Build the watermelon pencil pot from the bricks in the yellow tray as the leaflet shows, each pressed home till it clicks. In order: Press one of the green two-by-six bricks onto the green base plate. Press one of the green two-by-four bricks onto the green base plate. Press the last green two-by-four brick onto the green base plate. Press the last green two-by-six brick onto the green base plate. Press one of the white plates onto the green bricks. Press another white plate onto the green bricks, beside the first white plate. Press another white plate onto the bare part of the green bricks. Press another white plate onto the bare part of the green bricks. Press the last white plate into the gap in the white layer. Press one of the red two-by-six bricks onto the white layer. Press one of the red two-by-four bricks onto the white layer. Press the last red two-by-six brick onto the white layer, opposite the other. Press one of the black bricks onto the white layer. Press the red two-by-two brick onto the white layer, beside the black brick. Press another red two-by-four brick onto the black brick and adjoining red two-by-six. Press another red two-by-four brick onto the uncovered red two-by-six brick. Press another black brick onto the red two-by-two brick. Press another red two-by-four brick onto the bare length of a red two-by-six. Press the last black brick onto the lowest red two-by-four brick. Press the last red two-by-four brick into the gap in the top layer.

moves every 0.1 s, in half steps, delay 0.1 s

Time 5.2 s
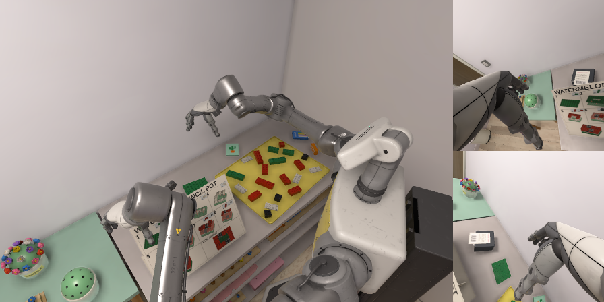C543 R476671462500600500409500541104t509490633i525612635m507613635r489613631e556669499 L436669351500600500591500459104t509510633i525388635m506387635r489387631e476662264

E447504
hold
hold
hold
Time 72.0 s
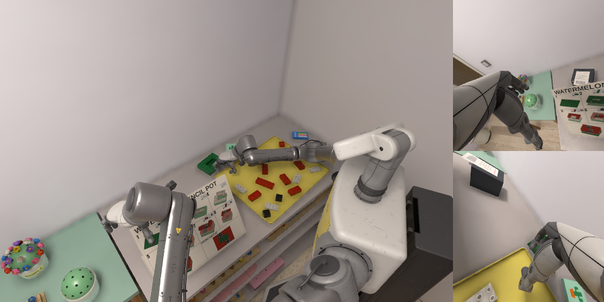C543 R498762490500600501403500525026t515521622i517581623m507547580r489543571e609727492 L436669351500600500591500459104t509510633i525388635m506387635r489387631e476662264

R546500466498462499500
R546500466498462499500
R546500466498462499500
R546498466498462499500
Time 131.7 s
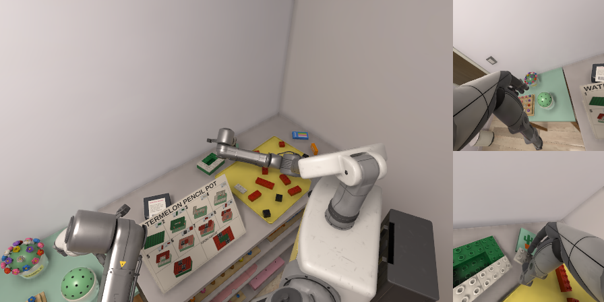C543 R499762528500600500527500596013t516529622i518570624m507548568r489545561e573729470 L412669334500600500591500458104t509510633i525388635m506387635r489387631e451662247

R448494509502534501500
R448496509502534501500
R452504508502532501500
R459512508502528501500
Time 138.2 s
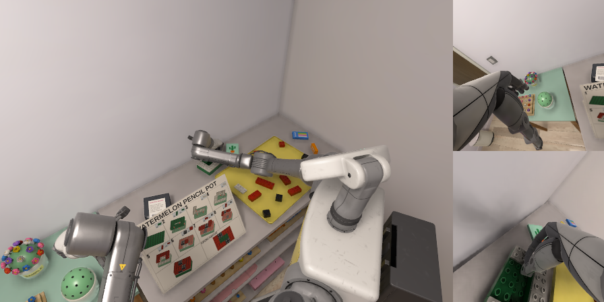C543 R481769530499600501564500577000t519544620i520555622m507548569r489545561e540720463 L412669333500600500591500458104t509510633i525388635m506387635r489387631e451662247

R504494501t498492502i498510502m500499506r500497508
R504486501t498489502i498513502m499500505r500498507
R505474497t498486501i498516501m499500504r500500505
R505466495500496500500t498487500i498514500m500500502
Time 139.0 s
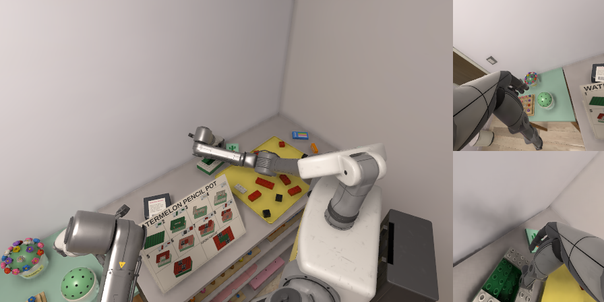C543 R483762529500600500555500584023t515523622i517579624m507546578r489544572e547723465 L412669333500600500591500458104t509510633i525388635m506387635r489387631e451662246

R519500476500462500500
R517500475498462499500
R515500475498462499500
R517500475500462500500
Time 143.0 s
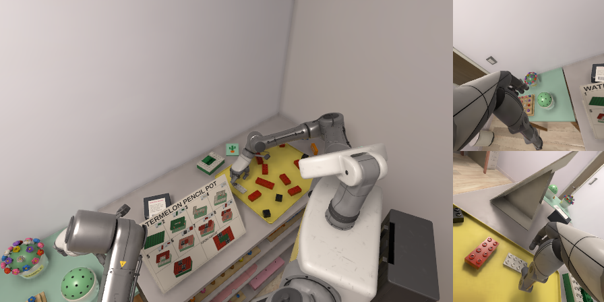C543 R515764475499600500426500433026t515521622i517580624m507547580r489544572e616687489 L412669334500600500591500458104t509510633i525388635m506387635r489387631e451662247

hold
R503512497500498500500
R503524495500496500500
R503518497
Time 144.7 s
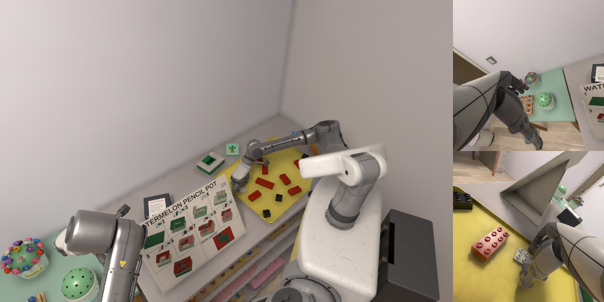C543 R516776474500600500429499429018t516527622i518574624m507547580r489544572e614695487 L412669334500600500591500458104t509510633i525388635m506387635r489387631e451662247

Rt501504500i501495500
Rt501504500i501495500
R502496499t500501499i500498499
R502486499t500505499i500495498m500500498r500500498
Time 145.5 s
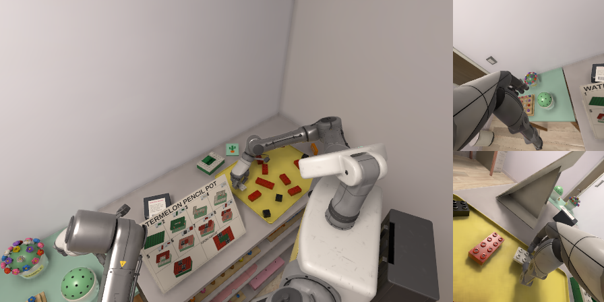C543 R515768475500600500427500432013t516529622i518570624m507547577r489544568e615691488 L412669334500600500591500458104t509510633i525388635m506387635r489387631e451662247

R463476538500532500500t501510497i501490496m500500497r500500497
R460490541500536500500t501511497m500500497r500500497
R460494541500538500500t501510497i502489496m500500497r500501497
R460496543502538501500
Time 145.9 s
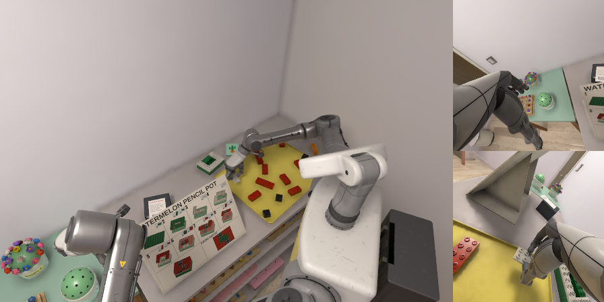C543 R507763484501600499413500451013t516530622i518570624m507547573r489544565e613690489 L412669334500600500591500458104t509510633i525388635m506387635r489387631e451662247

R460496541502538501500t501510497m500500497r500501497
R460496541501538502500
R460496541501536502500
R460496541502536501500t501510497m500501498r500501499
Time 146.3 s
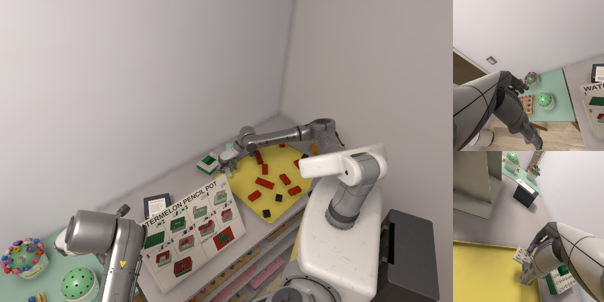C543 R498762493500600499402500478013t516530622i518570624m507547570r489545561e608694489 L412669334500600500591500458104t509510633i525388635m506387635r489387631e451662247

R458496541502538501500
R460496541502538501500
R460496541502538501500
R460496541502538501500
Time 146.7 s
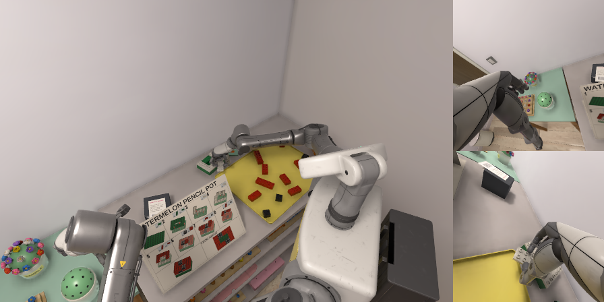C543 R489762503500600499400500506013t516530622i518570624m507548568r489546561e602701488 L412669334500600500591500458104t509510633i525388635m506387635r489387631e451662247

R460494541504538501500
R460496541504538501500
R460496541502536501500
R460496543502538501500
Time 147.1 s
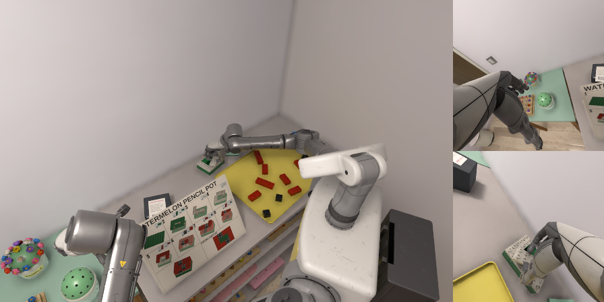C543 R480761512500600499406500534013t516530622i518570624m507548568r489546561e592707486 L412669334500600500591500458104t509510633i525388635m506387635r489387631e451662247

R460498541502538499500
R463504538502534499500
R469512533504530501500
R480522520504520501500
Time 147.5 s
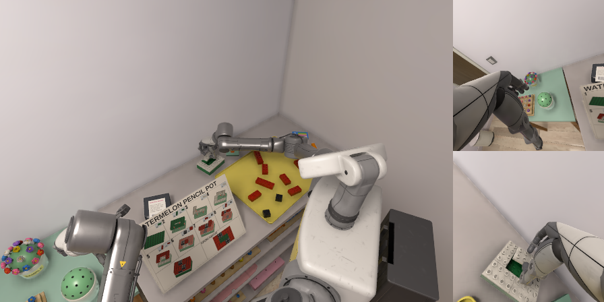C543 R471762521500600499418501558013t516530622i518570624m507548568r489546561e579712483 L412669334500600500591500458104t509510633i525388635m506387635r489387631e451662247

R492524508502510501500
R499516502
hold
hold
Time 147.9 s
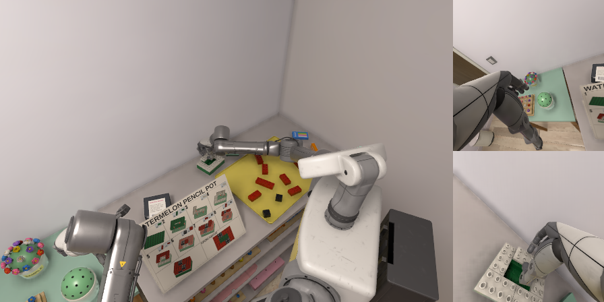C543 R469766524500600500423500564013t516530622i518570624m507548568r489546561e574715481 L412669334500600500591500458104t509510633i525388635m506387635r489387631e451662247

hold
hold
R502502499495500511500
R506504500491500518500
R506504502492500514500
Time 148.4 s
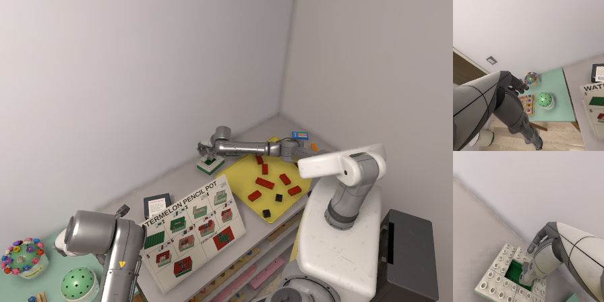C543 R469767523495600497423498564013t516530622i518570624m507548568r489546561e575716480 L412669334500600500591500458104t509510633i525388635m506387635r489387631e451662247

R504504501
R501506498
R501506498
hold
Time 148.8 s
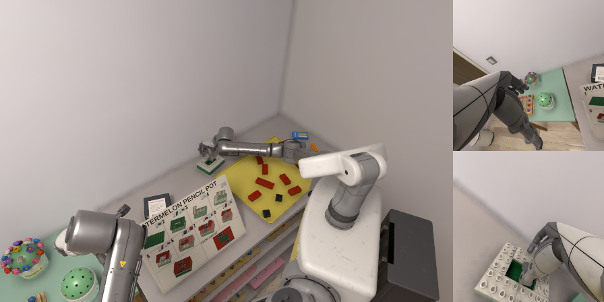C543 R469768524490599495423496564013t516530622i518570624m507548568r489546561e578717480 L412669334500600500591500458104t509510633i525388635m506387635r489387631e451662247

hold
hold
hold
R501498498
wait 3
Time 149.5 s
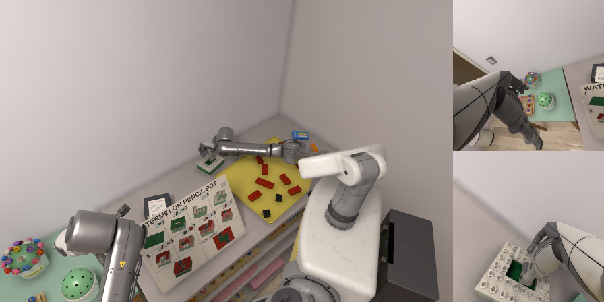C543 R469769524490599495423496564013t516530622i518570624m507548568r489546561e578718479 L412669334500600500591500458104t509510633i525388635m506387635r489387631e451662247

R502498501
R504498501
R504498501
hold
R502498499502498499500
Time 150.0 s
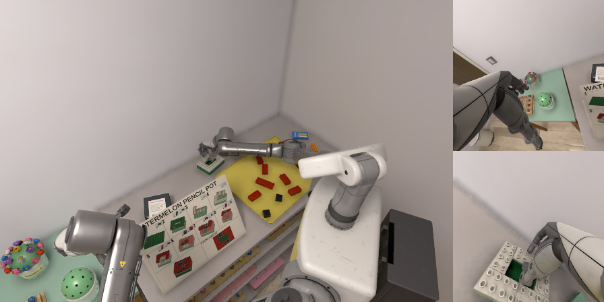C543 R470769524490599495423496564013t516530622i518570624m507548568r489546561e578718480 L412669334500600500591500458104t509510633i525388635m506387635r489387631e451662247

R501500498505498497500
R501500498505500497500
R501502496
hold
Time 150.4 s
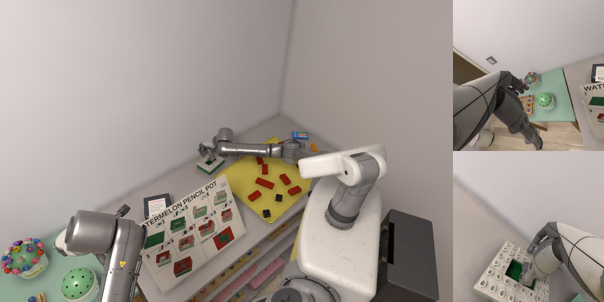C543 R470769524492600498423495563013t516530622i518570624m507548568r489546561e577718479 L412669334500600500591500458104t509510633i525388635m506387635r489387631e451662247

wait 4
R501502498
R501506498t502508498i501492497m500501500
R501504498t501503499i500497499m500501500
R502502499t500499500i500501500m500499500
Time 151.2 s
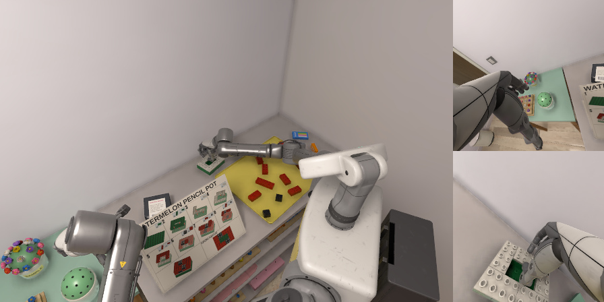C543 R470769524492600498423495563014t516530622i518570624m507548568r489546561e577718479 L412669333500600500591500458104t509510633i525388635m506387635r489387631e451662247

R502500499m500499500
R502496499t500499500i500502500
Rt500498500
Rt499496500i499504500m500500501r500500501
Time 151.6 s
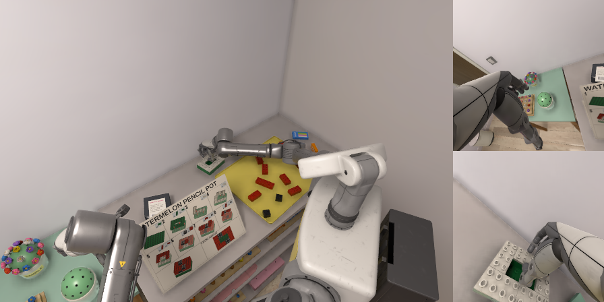C543 R470769524492600498422496563015t516529622i518572624m507548568r489546561e577718479 L412669334500600500591500458104t509510633i525388635m506387635r489387631e451662247

R501492498t499495500i499506500m500499506r500498505
R501488498t500502500i500497500m500499512r500497511
R501484498t501505500r500498509
R502484501501500498500m500501506
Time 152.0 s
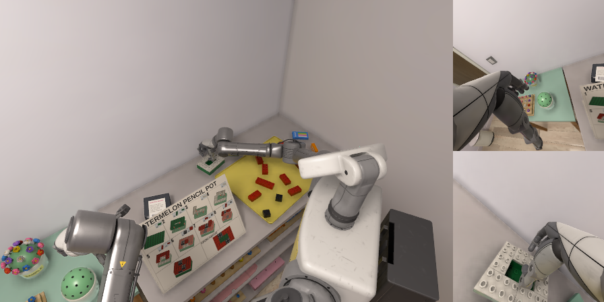C543 R470768524492600498423496563017t516526622i518573624m507546577r489543569e577718480 L412669334500600500591500458104t509510633i525388635m506387635r489387631e451662247

R503490505502500492500t501505500i501494500
R502496507506500485500t501505500i501494500
R501498504i501494500
R501496502501500496500t501505500i500494499
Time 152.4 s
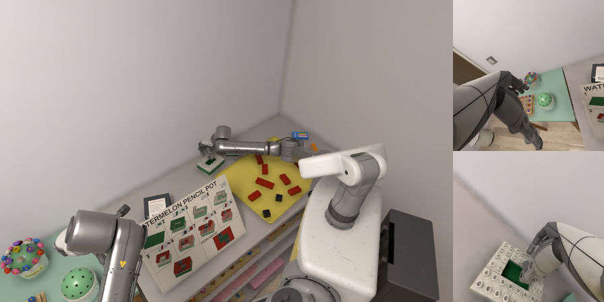C543 R470767525499600500422499563007t517533622i519566624m507547580r489543571e575716481 L412669334500600500591500458104t509510633i525388635m506387635r489387631e451662247

Rt501504500i500494499
Rt500504500i500495500
R501502498t501504500i501495500
R501508498t501504500i501495500
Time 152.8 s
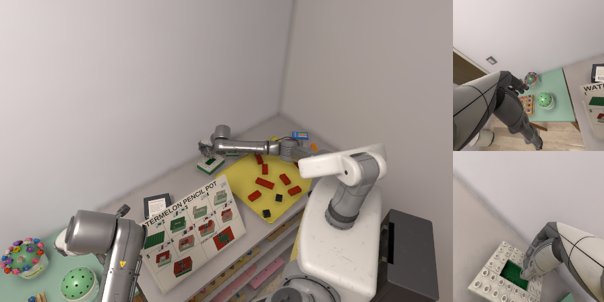C543 R470766526500600500422500563000t518538622i519560624m507547580r489543571e574715481 L412669334500600500591500458104t509510633i525388635m506387635r489387631e451662247

R501514498t501504500
R502518499t501504500i500498500
R503522497t501504500
R503530497
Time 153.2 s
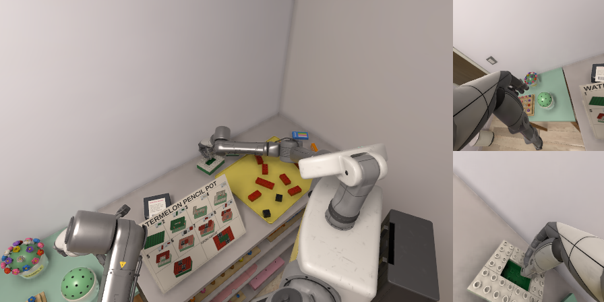C543 R470768526499600500422499563000t518542622i520555623m507547580r489543571e574716480 L412669333500600500591500458104t509510633i525388635m506387635r489387631e451662247

R503534497t501503501
R503532497t500501500i500499500
R503534497t500504499i501496499m500500498r500500498
R502536499t500508497i501492496m500500496r500500497
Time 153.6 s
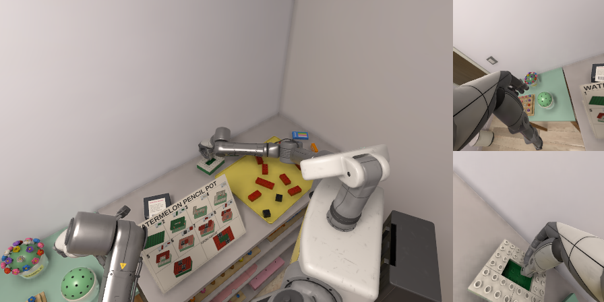C543 R470769526499600501422499563000t519543621i520555622m507547580r489543571e573717480 L412669333500600500591500458104t509510633i525388635m506387635r489387631e451662247

Rt500508498r500500497
Rt500508498m500500497r500500497
R505534495t500508499i501493498m500500497r500500497
Rt500508499m500500497r500500497
Rt500508499m500500497r500501497
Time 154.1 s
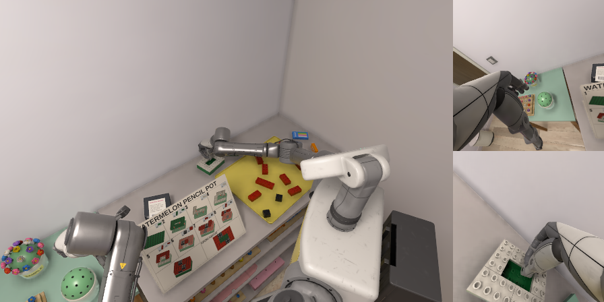C543 R470770526499600501422499563000t519543620i520554621m507547575r489543567e573717479 L412669333500600500591500458104t509510633i525388635m506387635r489387631e451663247

Rt500508499m500500497r500501497
R505532495t500508499
R505518495t500504500i500497500m500500501r500499501
R505502495t499499502i499504502m500501504r500499505
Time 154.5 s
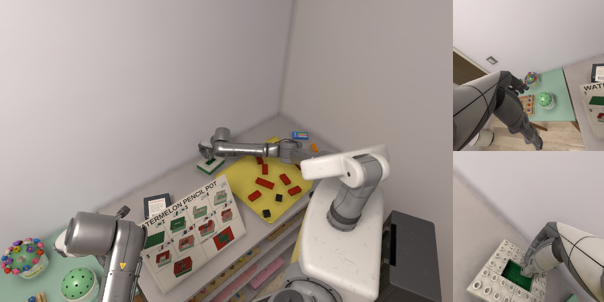C543 R470770526499600501422499563000t519543620i520554621m507548572r489544563e573717479 L412669333500600500591500458104t509510633i525388635m506387635r489387631e451662247

R503494495t498492502i498511502m500500505r500500507
R503486497t498489502i498515502m499501504r500500506
R503480497t498485501i498518501m499500502r500500504
R505474495t498487500i498514500m500500502
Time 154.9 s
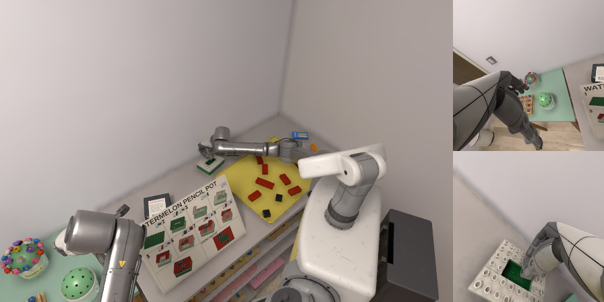C543 R470768526500600500422500563003t517537622i519564623m507548577r489544570e574716480 L411669334500600500591500458104t509510633i525388635m506387635r489387631e451662247

R511468490t498489500i498511500m500500502
R518464486t499493500i499506500m500499503
R518472486
R516486488
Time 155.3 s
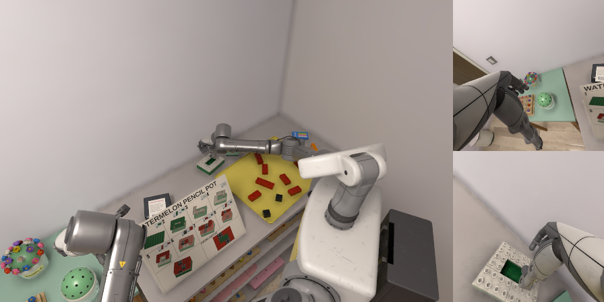C543 R472762524500600500422500563025t515523622i517580623m507548579r489543571e577714482 L412669334500600500591500458104t509510633i525388635m506387635r489387631e451662247

R510496492
hold
R501498498
hold
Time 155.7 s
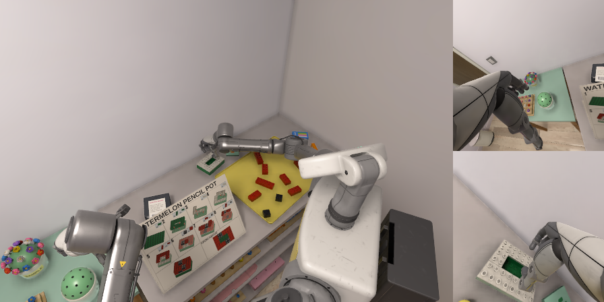C543 R474761522500600500422500563026t515521622i517580623m507547580r489543571e580714482 L412669334500600500591500458104t509510633i525388635m506387635r489387631e451662247

hold
Rt499498503i499504504
Rt498489510i499514511
Rt495478512i499524511
Rt495475507i501524505
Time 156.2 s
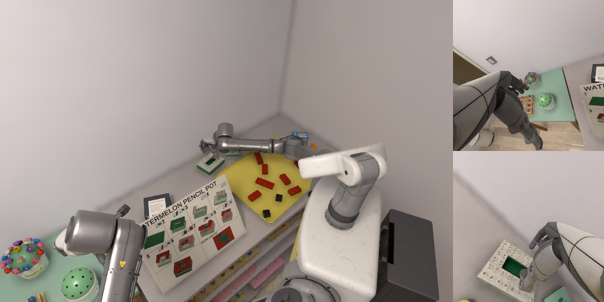C543 R474761522500600500422500563039t513514630i515592632m507547580r489543571e579714482 L412669334500600500591500458104t509510633i525388635m506387635r489387631e451662247

Rt497481501i501513501
Ri501507499
Rt499495499
hold
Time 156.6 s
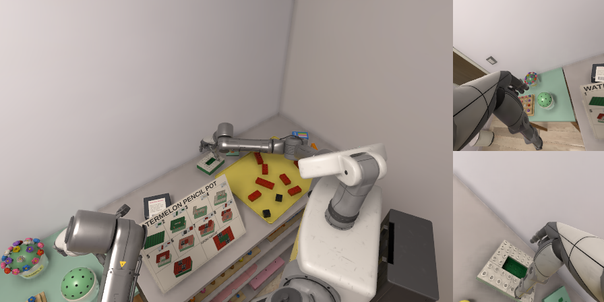C543 R474761522500600500422500563073t509491633i516612634m507547580r489543571e579714482 L412669334500600500591500458104t509510633i525388635m506387635r489387631e451662247

R502496499t500502500i500495501
R507488498t501506501i500492501e500490506
R513478499500496500500t501509501i500490501
R536476503500486500500t502510500i500490500
R563478506500478500500t502510500i500490500
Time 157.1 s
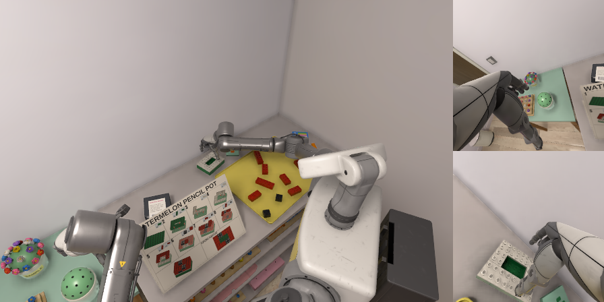C543 R475758522500600500422500562063t510496634i516604635m507547580r489543571e581712483 L412669334500600500591500458104t509510633i525388635m506387635r489387631e451662247

R582488509500472500500t502509500i500490500
R594498510500468500500t502509500i500490500
R598504511498466501500t502510500i500489500
R598506511498464499500t502510500i500495500
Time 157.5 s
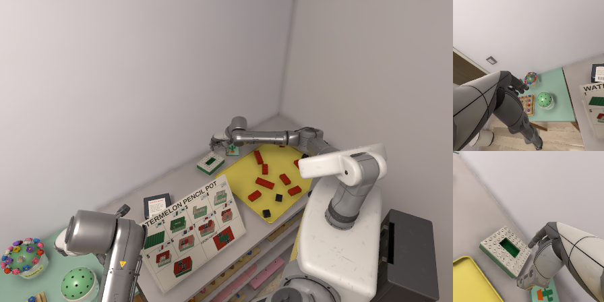C543 R491756524500600501411500545044t512508634i516590636m507547580r489543571e599704487 L412669334500600500591500458104t509510633i525388635m506387635r489387631e451662247

R596504511500464500500t502509500i500495500
R596502511500466500500t500502500i500496500
R599504509498466499500t500501500i500497500
R598504511498464499500t500501500
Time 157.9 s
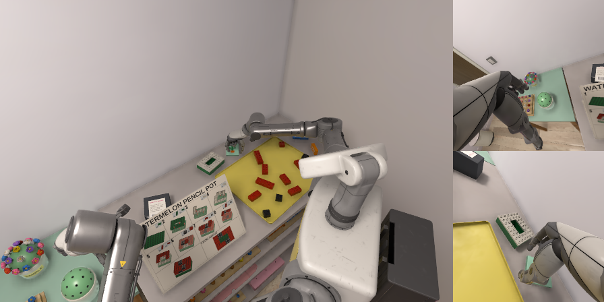C543 R512758527500600501402500520030t513519634i516583636m507547580r489543571e616691488 L412669334500600500591500458104t509510633i525388635m506387635r489387631e451662247

R598504511498464499500t500501500i500497500
R596506511498466499500t500506499i500492499m500500498r500500498
R587514508498470499500t499500500i500499500m500501500r500500499
R571522506498474499500t500500501i500503500m500500501r500500501
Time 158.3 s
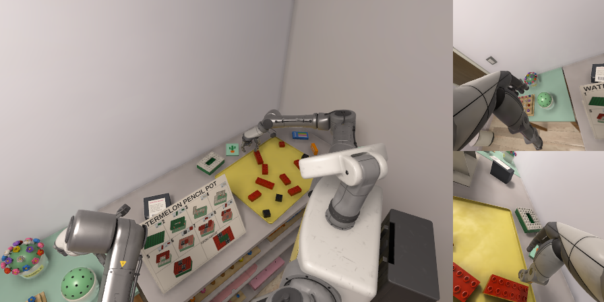C543 R533759529499600500400499494026t514520634i517578635m507547580r489543571e627682486 L412669334500600500591500458104t509510633i525388635m506387635r489387631e451662247

R545526503498484499500t500499500m500500501r500500501
R521524499501494498500
R507512498501498498500
hold
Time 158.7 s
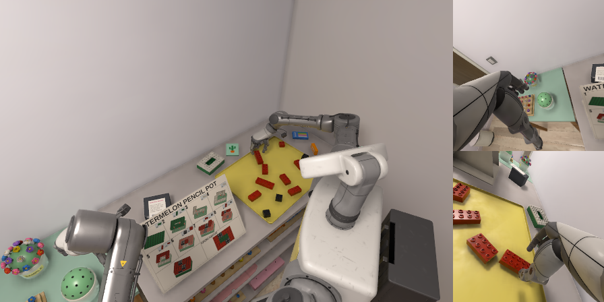C543 R543765531499600500402499481027t514521634i517581635m507547580r489543571e629685484 L412669334500600500591500458104t509510633i525388635m506387635r489387631e451662247

hold
hold
hold
R501506498
R501514498
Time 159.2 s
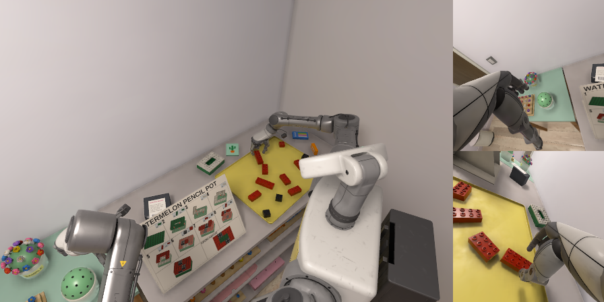C543 R543765531500600500402500481027t514521634i517581635m507547580r489543571e629686484 L412669334500600500591500458104t509510633i525388635m506387635r489387631e451662247

R501522498
R501526498t500502500i499499500
R501522498t501505500i500495500
R502516499i500495500
